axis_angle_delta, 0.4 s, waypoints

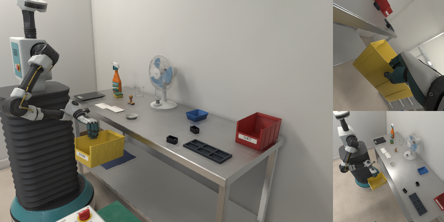R 137 -427 779, -10 -40 -91, 42 -84 33, 0, tips 16 41 124, 21 55 125, 3 50 125, -12 49 122, -28 50 109. Camera -483 -1653 1414, 66 67 -33, 72 -70 3

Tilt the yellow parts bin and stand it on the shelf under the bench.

position: -0.1 0.0 -10.0; rotation: -0.53 0.85 -0.01 0.7; gripper: 0.0; thumb: -0.3 3.6 -2.1; index: -0.2 -2.5 -1.3; middle: 0.3 -1.4 -0.8; ring: 0.1 -0.3 -0.1; little: 0.1 -0.2 -0.1
